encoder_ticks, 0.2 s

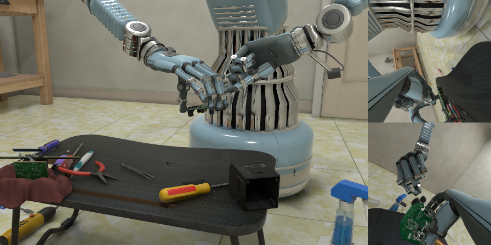R joints 96 43 -96 93 -12 3 83, 555 153 407, -5 23 -97, 17 96 22, 107, tips 16 27 127, 25 151 127, 6 150 127, -11 146 122, -28 149 106. L joints 84 99 -111 117 27 32 -52, 487 198 444, 81 -26 -52, 40 90 17, 0, tips 18 -81 126, 19 -95 127, 6 -72 78, -9 -64 64, -21 -62 56. Torso joints 14. Camera 1193 593 561, -77 -59 -25, -61 79 0
3136,2538,956,3108,1909,2084,2996,107,16,27,127,25,151,127,6,150,127,-11,146,122,-28,149,106,3009,3175,787,3382,2360,2418,1451,0,18,-81,126,19,-95,127,6,-72,78,-9,-64,64,-21,-62,56,14

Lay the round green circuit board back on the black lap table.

3136,2538,956,3108,1909,2084,2996,92,16,31,128,25,148,128,6,149,127,-11,146,122,-28,149,106,3007,3165,792,3375,2368,2416,1447,0,16,-83,125,19,-94,127,6,-70,76,-10,-64,64,-20,-62,56,14
